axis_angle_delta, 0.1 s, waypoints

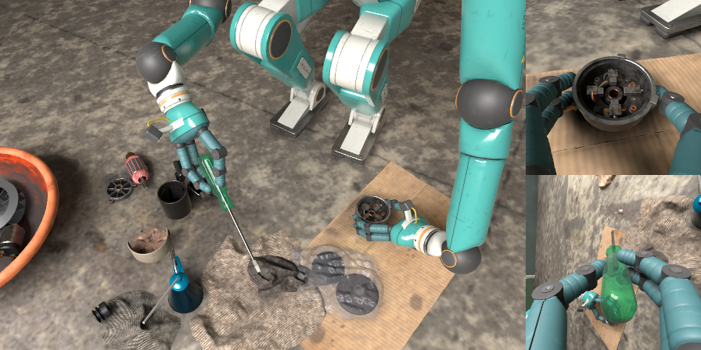R 511 -5 281, 35 71 -61, 16 -69 -71, 13, tips 0 -15 145, 12 12 146, -12 17 146. L 249 237 25, -35 -81 -47, -91 41 -2, 81, tips 0 50 146, 12 -46 147, -12 -49 147. Camera 828 325 846, -51 -36 -78, -54 84 -4

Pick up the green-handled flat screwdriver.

right position: 0.0 0.0 0.0; rotation: -0.42 -0.75 0.51 1.1; gripper: 0.0; thumb: 0.0 2.6 -1.3; index: 0.0 -2.1 -1.0; middle: 0.0 -2.9 -1.5
left position: -0.1 0.1 0.0; rotation: 0.51 0.86 -0.06 0.5; gripper: 6.2; thumb: 0.0 -0.2 0.0; index: 0.0 0.2 0.0; middle: 0.0 0.9 0.0
